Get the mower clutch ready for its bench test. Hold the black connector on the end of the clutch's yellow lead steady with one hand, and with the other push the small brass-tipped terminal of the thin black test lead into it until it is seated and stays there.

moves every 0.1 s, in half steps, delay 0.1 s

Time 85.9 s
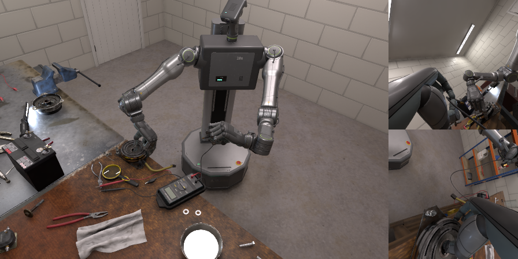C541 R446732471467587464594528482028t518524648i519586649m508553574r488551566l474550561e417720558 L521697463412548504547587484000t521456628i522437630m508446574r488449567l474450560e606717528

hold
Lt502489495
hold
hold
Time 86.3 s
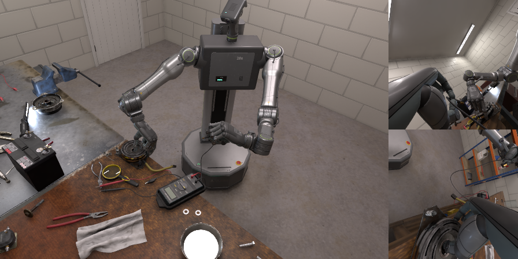C541 R446732471467587464594528482028t518524648i519586649m508553574r488551566l474550561e417720558 L521697463412548504547587484000t521456628i522437630m508446574r488449567l474450560e606717528

Rt500537488i505461485
Rt499523495i503475494
Rt500504499i501496499
Rt501500500i500501500
Rt500499500i500501500
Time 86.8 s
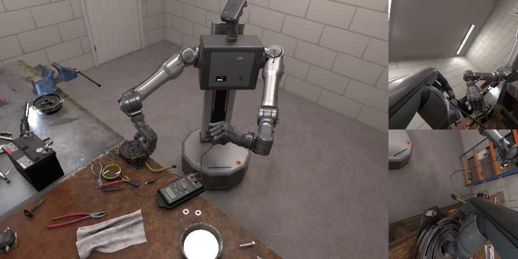C541 R446732471467587464594528482029t518524648i519587650m508553574r488551566l474550561e417720558 L521697463412548504547587484000t521456628i522437630m508446574r488449567l474450560e606717528

Rt500499500
Rt500499500i500501500
Rt500496500i500503500
Rt500494500i500506500m500499506r500499502l500500503
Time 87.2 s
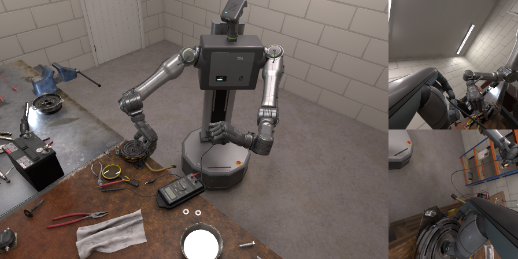C541 R446732471466587464594529482033t518521648i519590650m508553574r488551566l474550561e417720558 L521697463412548504547587484000t521456628i522437630m508446574r488449567l474450560e606717528

Rt500496500m500498509r500497507l501497506
Rt500499500i499501500m500498509r500498505l500498504
Rt500501500m500500507r500497505l501498506
Rm500501505r500498504l501499505
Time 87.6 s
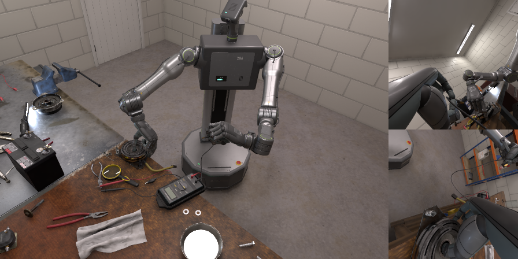C541 R446732471466587464594529482038t518517648i518594650m508551584r488549572l474547566e418720558 L521697463412548504547587484000t521456628i522437630m508446574r488449567l474450560e606717528

Rt500501500r500498504l501499503
Rl501500502
Rr500501502
Rm500500501
hold
Rr500501501
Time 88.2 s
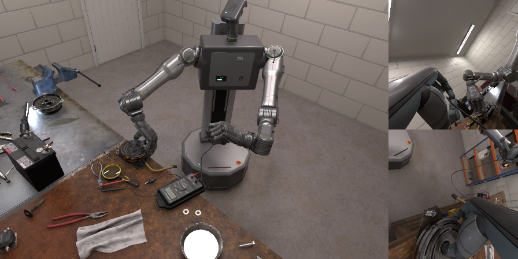C541 R446732471466587464594529482037t518518648i518593650m508552588r488547578l475547571e418720558 L521697463412548504547587484000t521456628i522437630m508446574r488449567l474450560e606717528

hold
R501498502
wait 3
R501482502t500499500i500501499
R501466502
R501452502
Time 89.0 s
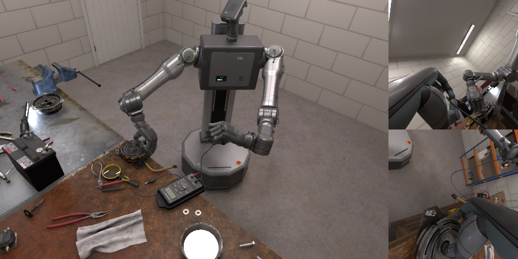C541 R446732471466587464594529482037t518518648i518593649m508552588r488548578l475547571e417720557 L521697463412548504547587484000t521456628i522437630m508446574r488449567l474450560e606717528

R504448503t500499500i500501500
R504442503
R501438502
R501452502
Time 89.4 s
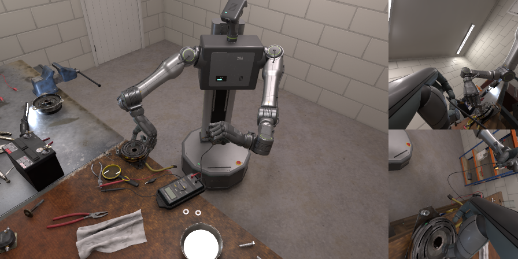C541 R446723471466587464594529482039t518517648i518594649m508552588r488548578l475547571e417715555 L521697463412548504547587484000t521456628i522437630m508446574r488449567l474450560e606717528

hold
hold
hold
hold
Rt500499500i500502501m499500501
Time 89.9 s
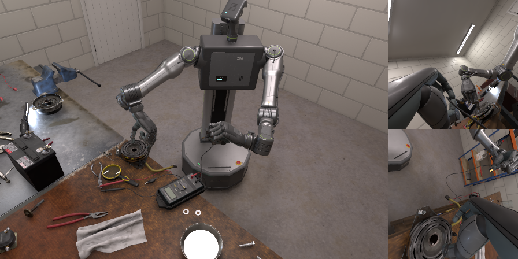C541 R446718471466587464594529482039t518517648i518594649m508552588r488548578l475547571e417712553 L521697463412548504547587484000t521456628i522437630m508446574r488449567l474450560e606717528

Rt500493501i502509502m499501513
Rt500482501i505519501m498515539
Rt500477500i507520500m499550555
Rt500478498i507516499m501566543
Ri506511498m502549518
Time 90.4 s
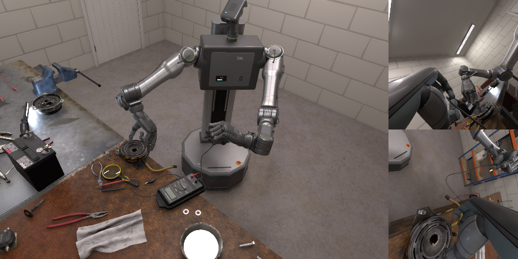C541 R446718471466587464594529482074t518500649i522613651m505569631r488548578l475547571e417712553 L521697463412548504547587484000t521456628i522437630m508446574r488449567l474450560e606717528

Rm502527502
hold
Rm500506500
hold
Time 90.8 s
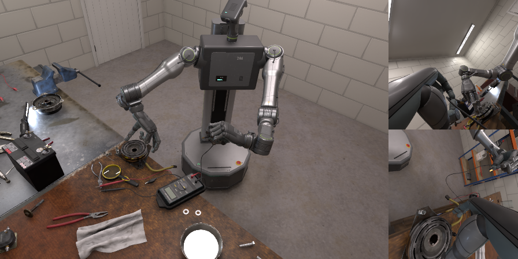C541 R446718471466587464594529482114t518487647i528624649m508623649r488548578l475547571e417712553 L521697463412548504547587484000t521456628i522437630m508446574r488449567l474450560e606717528

R513496505496502497500t500507501i500497501m500496500
R533496509493504494500t500511501i500493501m500492500
R552496511487506491500t500513501i500490501m500489500
R563498512486508489500t500511500i500490500m500489500
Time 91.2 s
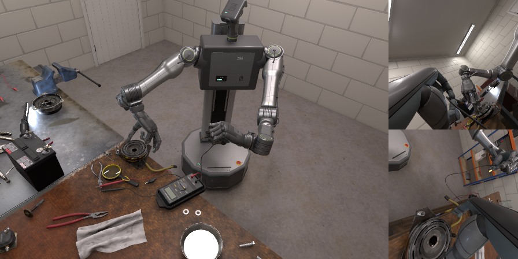C541 R447718471466587464594528481113t518491648i528622649m508622649r488548578l475547571e417712554 L521697463412548504547587484000t521456628i522437630m508446574r488449567l474450560e606717528

R566498513485508487500t500510500i500491499m500489500
R566498513485508487500t500510500i500491499m500489500
R566496513485508487500t500511500i500491500m500490500
R566498513485508487500t500511500i500490500m500490500
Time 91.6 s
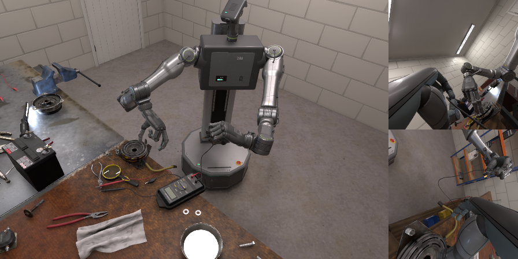C541 R458718473470586458595520474081t518508648i528607649m508606649r488548578l475547571e417716555 L521697463412548504547587484000t521456628i522437630m508446574r488449567l474450560e606717528

R566500513485508487500t500510500i500489500m500489500
R566504513485508487500t500509500i500489500m500489500
R563512512485508487500t500509500i500490500m500489500
R560520509485508487500t500509500i500490500m500489500
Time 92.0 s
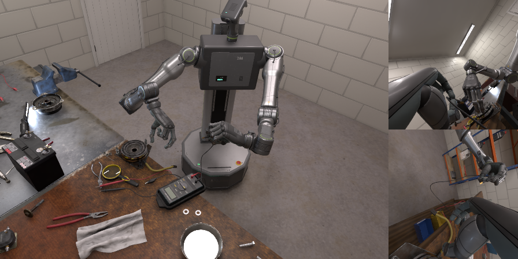C541 R469718474474584452594511468055t518520648i528593649m507592649r488548578l475547571e419722556 L521697463412548504547587484000t521456628i522437630m508446574r488449567l474450560e606717528

R554528508486506489500t500509500i500490500m500495500
R545534507487506491500t500503500i500495500m500495500
R537538504488506493500i500499500m500499500
R530544503490504494500t500506498i500497499m500495498r500500499l500500499
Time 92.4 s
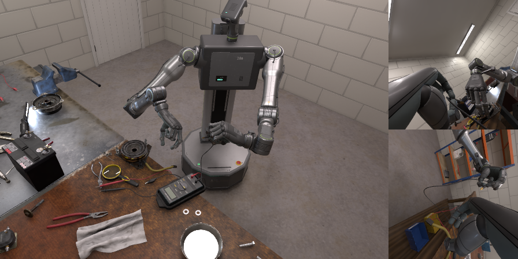C541 R478723475478581446593502464034t518530648i528581649m507582649r488548578l475547571e424731558 L521697463412548504547587484000t521456628i522437630m508446574r488449567l474450560e606717528

R525546501490504494500t500501500i500498500m500499500r500500501l500500501
R521550501493504494500t500504499m500498499r499500500l500500499
R518550500493504494500t501509498i499495499m500495499r500500497l500500497
R519552502493504494500t500499500i500499500m500500501r500500501l501500500
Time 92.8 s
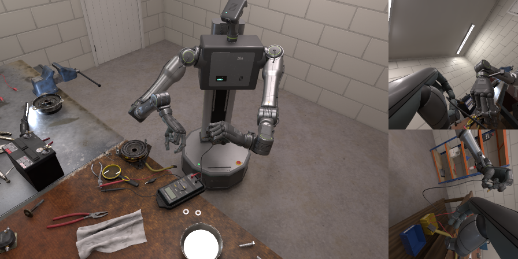C541 R483730475479579442592496461030t518532648i528580649m507579649r488548579l475547571e429741562 L521697463412548504547587484000t521456628i522437630m508446574r488449567l474450560e606717528

R519550502493504494500i500501500m500502501r500500501l500500501
R519550502493504494500l500500502
R514540502494502496500t500498501
R509526500
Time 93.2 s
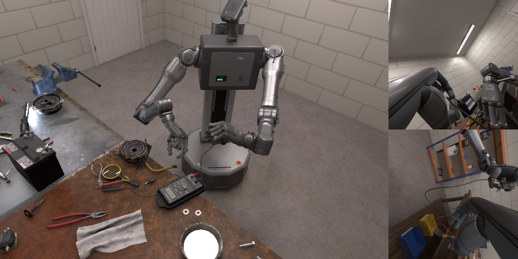C541 R486739475480578440591491459029t518532647i528579649m507579649r488548578l474547571e434750567 L521697463412548504547587484000t521456628i522437630m508446574r488449567l474450560e606717528

R504510500497500499500
R503500501
hold
hold
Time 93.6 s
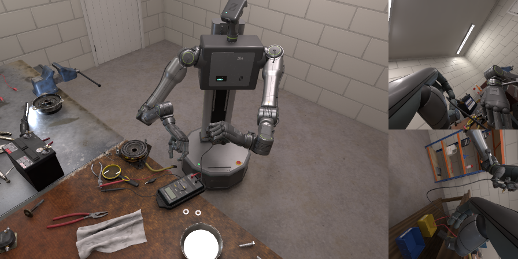C541 R487743475481577439590490459030t518532648i528579649m507580649r488548578l474547571e436754570 L521697463412548504547587484000t521456628i522437630m508446574r488449567l474450560e606717528

R494512492498498492500t500501500i500499500m500499500
R486528480497496484500
R484536475497496484500
R487532477
R495526480
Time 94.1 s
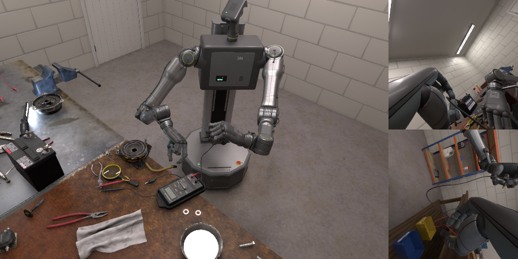C541 R485747472487577438590483460029t518533648i528579649m507579649r488548578l474547571e434754573 L521697463412548504547587484000t521456628i522437630m508446574r488449567l474450560e606717528

R498524481
R500516487
hold
hold
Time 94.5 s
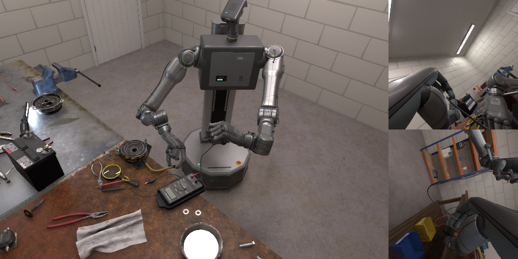C541 R484751468488577437590482461028t518533648i528579649m507579649r488548578l474547571e435756574 L521697463412548504547587484000t521456628i522437630m508446574r488449567l474450560e606717528

hold
Rt500502500i500499500m500498500
Rt500505500i500496500m500495500
Rt500505500m500495500
Rt500505500i500496500m500495500
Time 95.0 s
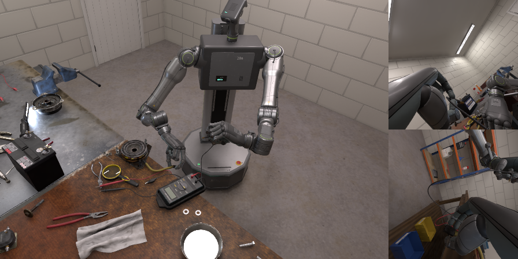C541 R484751468488577437590482461026t518534648i528578649m507578649r488548578l474547571e435756574 L521697463412548504547587484000t521456628i522437630m508446574r488449567l474450560e606717528

Rt500505500i500496500m500495500
Rt500505500i500496500m500495500
Rt499500500i500496500m500499500
Rt500502499i500499500m500498499
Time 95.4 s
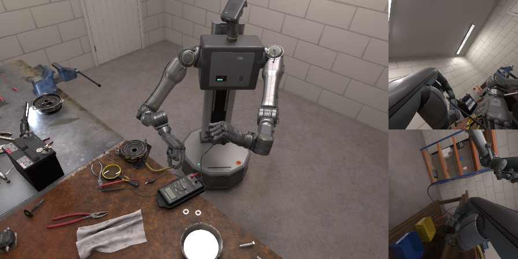C541 R484751468488577437590482461015t518539649i528572649m507571650r488548578l474547571e435756574 L521697463412548504547587484000t521456628i522437630m508446574r488449567l474450560e606717528

Rt501517495i499494498m500492497r500500498l501500498
Rt503531488i498488495m499486493r500500496l501500497
Rt505539482i497483493m499481490
Rt505537483r500500496l501501497
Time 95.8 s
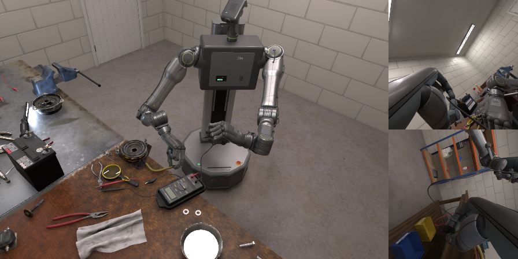C541 R484751468488577437590482461012t518541648i528571649m508571649r488548577l475547569e435756574 L521697463412548504547587484000t521456628i522437630m508446574r488449567l474450560e606717528

Rt504537483i497482493r500500497l501501497
Rr500500497l501501497
Rr500501497l500500497
hold
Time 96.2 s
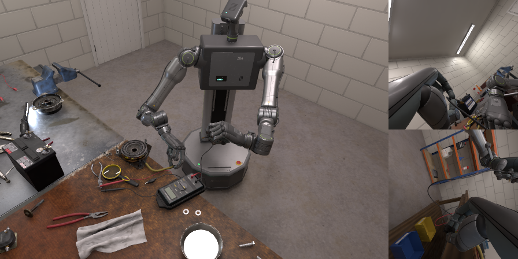C541 R484751468488577437590482461011t519542648i528571649m510570649r488548572l475548565e435756574 L521697463412548504547587484000t521456628i522437630m508446574r488449567l474450560e606717528

Rr500501497l500501497
R501484502 Lt502484490i503515491m500500501l501500501
R501462502r500501497l500501498 Lt503479487i504519488
R502442499500502496500 Li504519487
R505432496506508490500 Lt503478486i504520486
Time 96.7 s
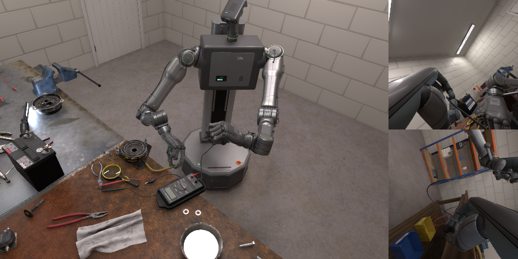C541 R484750468488577437590482461011t519542648i528571649m510570649r488549569l474549562e435755573 L521697463412548504547587484000t521456628i523437630m508446575r488449567l474450561e606717528

R507432492511516481500t504538482m496480490r499502499l500501499
R507438488516522477500
R508448485519526474500
R508456485519528471500
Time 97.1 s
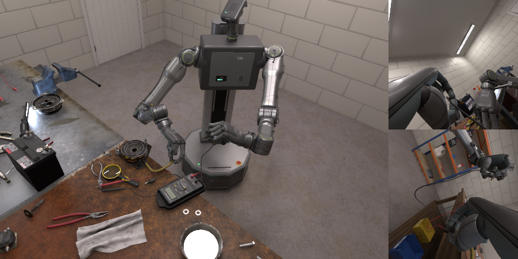C541 R485739467491581442585476454011t518542648i528571649m507571649r488551567l474550560e432749567 L521697463412548504547587484000t521456628i523437630m508446575r488449567l474450561e606717528

R508462485519528469500
R508466485519528469500
R508468485519528471500
R508470485519530471500
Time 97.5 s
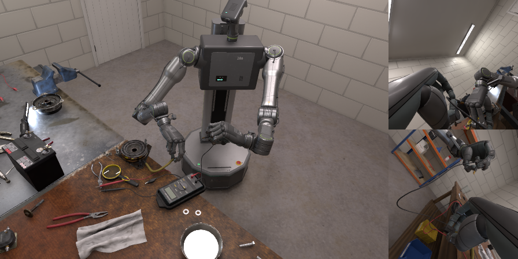C541 R486733464497588453572469438011t518542648i528571649m507571649r488551567l474550560e433744561 L521697463412548504547587484000t521456628i523437630m508446575r488449567l474450561e606717528

R507472486519530471500
R507472486518530472500
R505474487519528471500
R507474486519528471500t504535485i497483494m499481491
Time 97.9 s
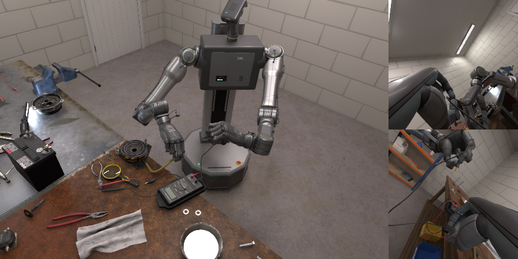C541 R488729462506593464554467423011t518542648i528571649m507571649r488551567l474550560e435741556 L521697463412548504547587484000t521456628i523437630m508446575r488449567l474450561e606717528

R506476489519528471500t503527489i498487495m500485493r500501499
R507474488519528469500
R506476489519528471500
R505476487519528471500
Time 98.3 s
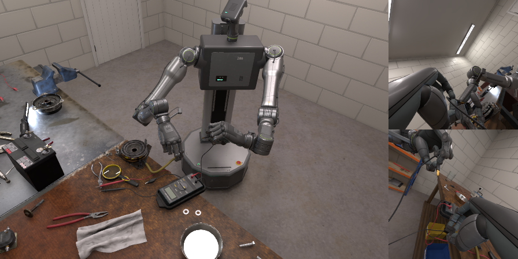C541 R489726460515595472538468413011t517542648i528570649m507571650r488551566l474550560e436738552 L521697463412548504547587484000t521456628i523437630m508446575r488449567l474450561e606717528

R505476487519530471500 L496500497500498500500
R505476487519530471500 L487506486503490501500
R506476489519530471500 L477510475504484503500
R506476489519528471500 L473514471504480505500
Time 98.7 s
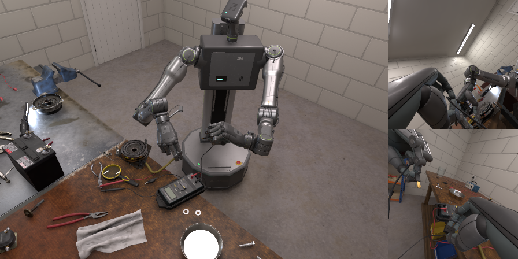C541 R490722458530593480515475404011t517542648i529570649m508571650r488552566l474550560e437735548 L520698462412548503547587485000t521456628i523437630m508446575r488449567l474450561e606716528

R506476489519528471500 L472514469504480505500
R507476488519528469500 L472514469504480505500
R507476488519528471500 L471514467504480505500
R506476489519528471500 L472512469504478505500
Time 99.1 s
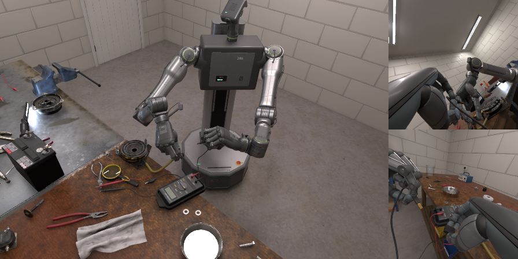C541 R491718456543589485495486401011t517542648i529570649m508571650r488552566l474550560e439732545 L515700456411546494546588492000t521456628i523437630m508446575r488449567l474450561e603717529

R506474489519528471500 L472514469504478505500
R507474488519530471500 L472514469504478505500
R506478490517524474500 L477510475503482505500
L487504486502488504500
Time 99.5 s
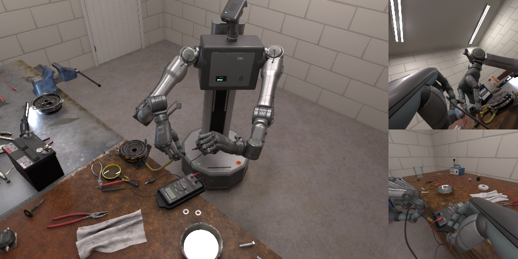C541 R493714453555582487478500402011t517542648i529570649m508571650r488552566l474550560e440729542 L510703449411544485545590500000t521456628i523437630m508446575r488449567l474450561e600717530

R504492498504506494500 L496500495
L501498502
hold
hold
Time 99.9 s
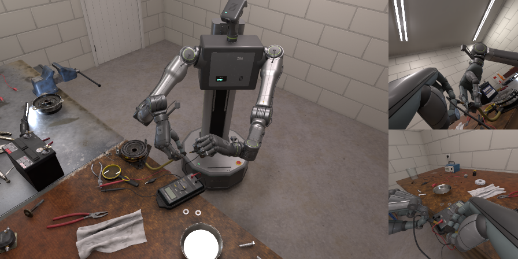C541 R493713452560579487472506404011t517542648i529570649m508571650r488552566l474550560e440728541 L508704447412543481543590503000t521456628i523437630m508446575r488449567l474450561e598718531

hold
hold
R502496504
hold
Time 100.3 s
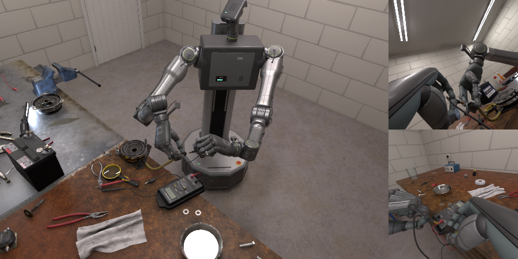C541 R493713452560579487472506404011t517542648i529570649m508571650r488552566l474550560e440728541 L508704447412543481543590503000t521456628i523437630m508446575r488449567l474450561e598718531

hold
hold
R501498502498496496500 L498500505
R501500502497492495500 L493504508499500498500
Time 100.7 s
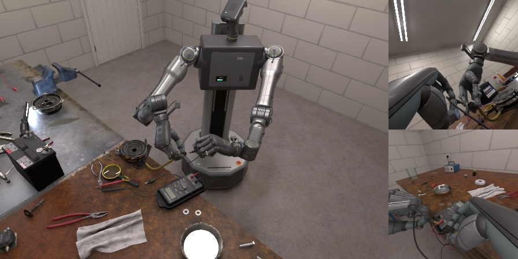C541 R493713452560579487472506404011t517542648i529570649m508571650r488552566l474550560e440728541 L508704447412543481543590503000t521456628i523437630m508446575r488449567l474450561e598718531

R500502500495488494500 L489506510496500497500
R500502500495488494500 L487508510
R502500499494488492500 L489510510496498497500
R503500501494488492500t504529488i497487495m498483492 L489510510498498496500
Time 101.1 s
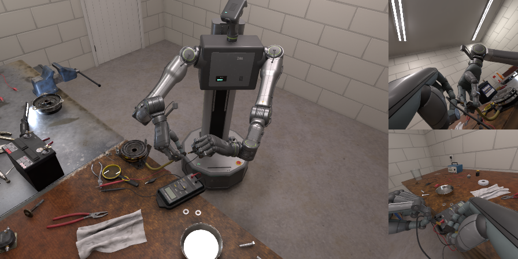C541 R493713452563577489477505403011t517542648i529570649m508571650r488552566l474550560e438729542 L506705447412544480544590502000t521456628i523437630m508446575r488449567l474450561e597718531

R501500502
hold
hold
hold
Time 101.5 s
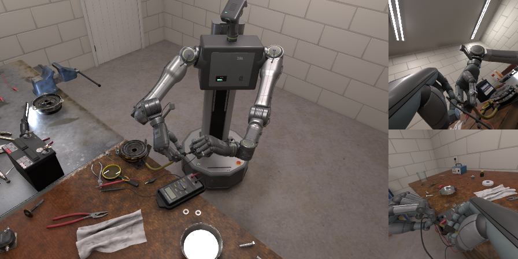C541 R493714452566574490483503402011t517542648i528571649m508571650r488552566l474550560e436729544 L504707448413545479546589502000t521456628i523437630m508446575r488449567l474450561e596719532

hold
hold
R504498503
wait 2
L500500500504504500500
L497504499507506501500
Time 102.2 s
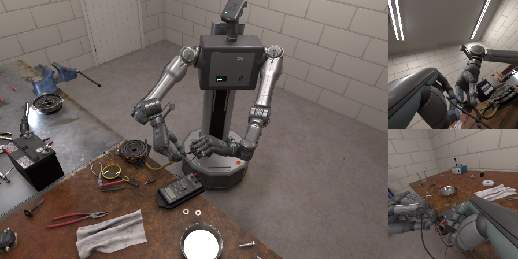C541 R494714452567574490483503402011t517542648i528571649m507571650r488552566l474550560e437729544 L504707448413545479546589502000t521456628i523437630m508446575r488449567l474450561e596719532

L496504500507504501500
L497504504
R504496503498498501500 L499500507
hold
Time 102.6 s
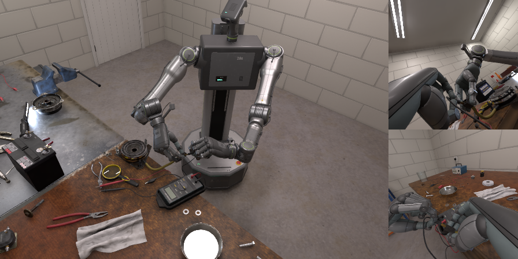C541 R494714452567574490483503402011t517542648i528571649m507571650r488552566l474550560e437729544 L503708447412545483545589504000t521456628i523437630m508446575r488449567l474450561e595715530

hold
R502496504500500500500 L503498505
Rt505533486i498484494m499482491 L502498504
Rt505536484i497483493m499480490
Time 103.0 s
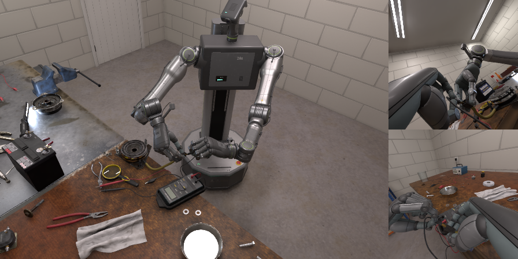C541 R494714452566574490483502401011t517542648i528571649m507571650r488552566l474550560e436729544 L503708447413545483545589504000t521456628i523437630m508446575r488449567l474450561e595715531

Rt505538483i497482493m499479490 L501496502
hold
hold
L503496505
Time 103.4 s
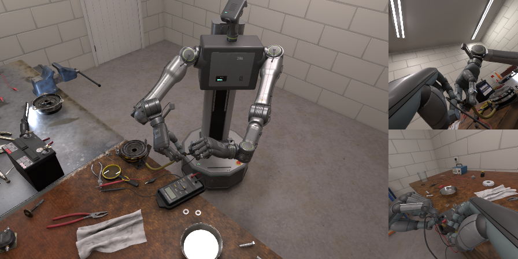C541 R494714452566574490483502401011t517543648i528570649m511571650r488552566l474550560e436729544 L503708447412545483545589504000t521456628i523437630m508446575r488449567l474450561e595714530

L502496508
hold
hold
L503498505
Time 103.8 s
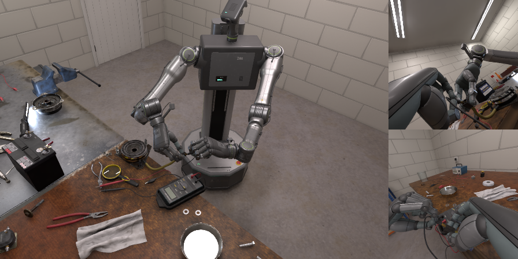C541 R493714452566574490483502401011t517543648i529570649m511572650r488552566l474550560e436729544 L503708447413545483545589504000t521456628i523437630m508446575r488449567l474450561e595715530

L501500506
hold
L496502506
hold
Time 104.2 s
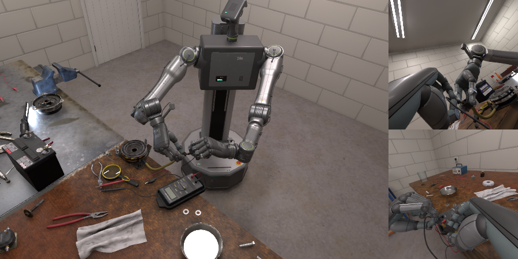C541 R493714452566574490483502401011t517543648i529570649m511571650r488552566l474550560e436729544 L503708447413545483545589504000t521456628i523437630m508446575r488449567l474450561e595715530

hold
hold
R507494501 L498502510
hold
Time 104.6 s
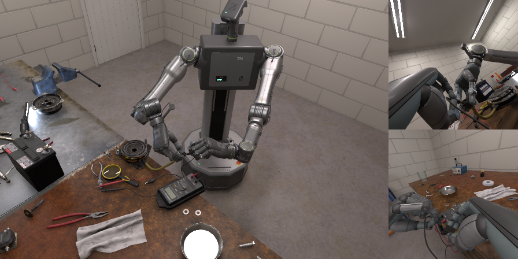C541 R493714452566574491483503401011t517543648i529570649m511571650r488552566l474550560e436729544 L503709447413545483545589504000t521456628i523437630m508446575r488449567l474450561e595714530

L496504511
hold
R508492503 L494504510
hold
